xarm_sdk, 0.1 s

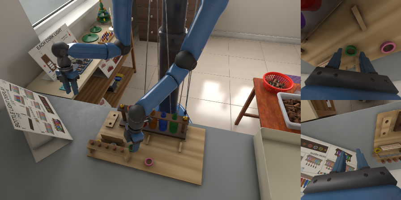R 399 -429 197, 21 1 -98, -1 100 0, 33. L 538 -66 45, 15 -15 -98, 70 71 0, 53. Base. Camera 936 157 855, -65 -20 -74, -26 96 -3
right.set_servo_cartesian([399.3, -428.6, 196.8, 179.7, 11.9, -179.7])
right.set_gripper_position(300)
left.set_servo_cartesian([537.8, -65.5, 45.0, -179.9, 12.0, 135.5])
left.set_gripper_position(477)
base.move(0.0, 0.0, 0.0)

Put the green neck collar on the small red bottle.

left.set_servo_cartesian([538.7, -66.9, 32.2, -179.9, 11.9, 135.1])
left.set_gripper_position(116)
base.move(0.0, 0.1, 0.0)
